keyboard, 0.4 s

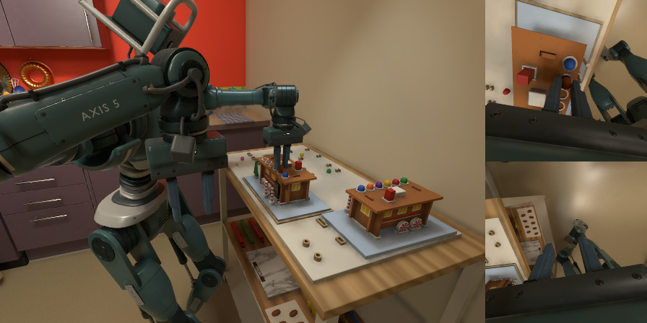R -82 223 339, 0 100 0, -91 0 -41, 40. L 118 300 700, 0 100 0, -95 0 -33, 16. Base. Camera 446, 0 38 92, 100 0 0

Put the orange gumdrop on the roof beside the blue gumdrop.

L> f3 x3
